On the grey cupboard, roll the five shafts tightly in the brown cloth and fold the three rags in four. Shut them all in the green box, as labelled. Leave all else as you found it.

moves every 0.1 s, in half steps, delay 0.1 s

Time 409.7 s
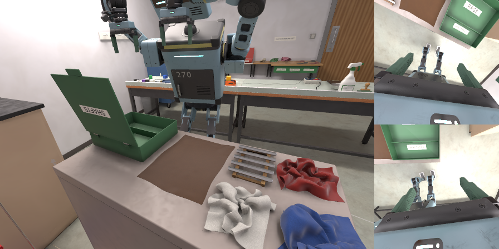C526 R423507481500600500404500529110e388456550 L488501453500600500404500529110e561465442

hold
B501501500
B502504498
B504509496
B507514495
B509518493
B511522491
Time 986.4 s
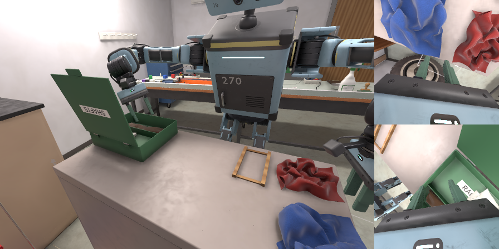C526 R455566408540588475418522446057e429511499 L592586317500600500533500594035e655513356

R548502476481474488500 L505524492e494504498
R545502477481472488500 L504520490e498510499
R542510479480476490500 L503520495e497510498
R536508480478482493500 L499510497500500500497e500506500
R533508481478484493500 L498504499e500504500
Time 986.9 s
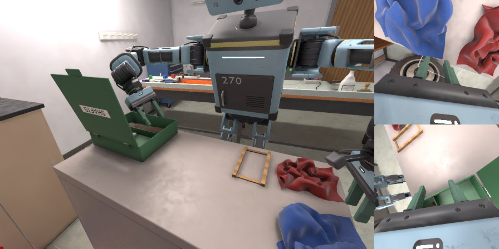C526 R467567402554578470435516426057e429514495 L593591315500600500533500594034e654514356

R534512484479484492500 L502510501e500504500
R535510482479484492500 L500506500
R535512482478484493500 L500508500
R533512481478484493500 L500510500
R532510483479484492500 L500508500
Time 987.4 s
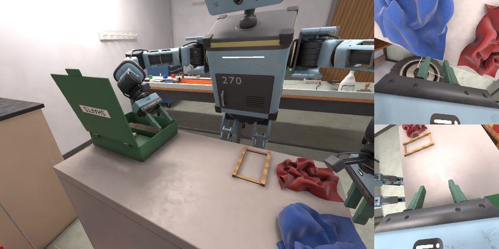C526 R477571397564568464448504414057e429519491 L593593315500600500533500594032e654515356

R519506488487490494500
L500502500
R500500500
hold
L500502500
R500500500 L500512500
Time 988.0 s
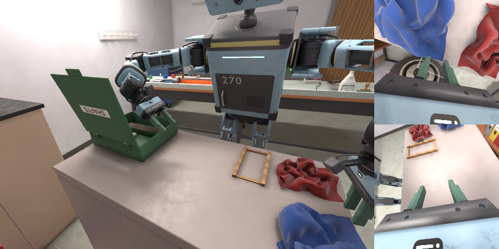C526 R479572396568564463452500412057e429521490 L593594315500600500533500594032e654516356

L498522499
L499526497500502500500
L499524497
L500516500
hold
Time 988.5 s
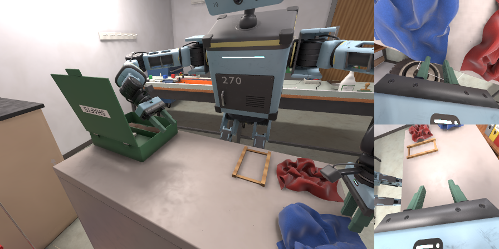C526 R479572396568564463452500412057e429521490 L593600315500600500534500594032e653518355

hold
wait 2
L501502498
L501504498
L500508500
L500508500
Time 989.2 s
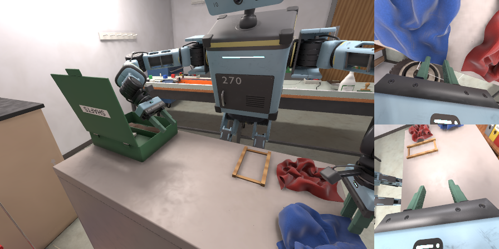C526 R479572396568564463452500412057e429521490 L593601315500600500534500594032e652519355

L500508500
L501508498500498500500
L501508498
L500504500
hold
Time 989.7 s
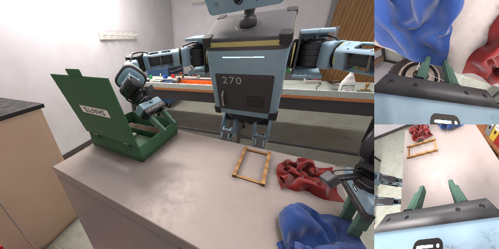C526 R479572396568564463452500412057e429521490 L593603315500600500533500594032e652520355

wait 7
L500504500
hold
L500506500
L500506500500500500495
hold
hold
hold
